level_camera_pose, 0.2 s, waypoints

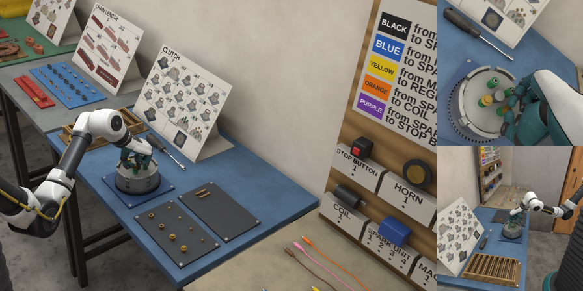R -195 901 1164, -7 100 -3, 82 7 57, 0, tips 17 35 106, 19 56 108, 7 44 67, -10 40 59, -22 40 53. Base. Camera 1852, 4 57 82, 100 -7 0
R451725541493600497582507557000t500500500i500500500m500500500r500500500l500500500 B500500500

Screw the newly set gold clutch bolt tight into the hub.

R451726541493600500599507512000t501510495i501489494m500500498r500501499l500501498
